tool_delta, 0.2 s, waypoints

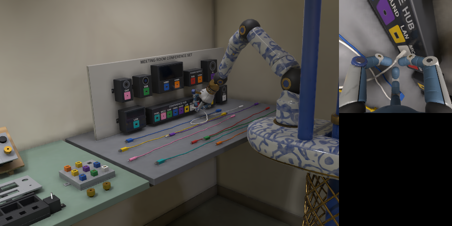R 136 478 1853, -47 74 48, 35 -34 87, 16, tips 0 -17 132, 13 7 132, -14 8 132. Base. Camera 526, -1 26 97, 100 5 0

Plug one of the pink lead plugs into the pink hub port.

R499500484497497505504t500499500i502501501m498501501 B500500500
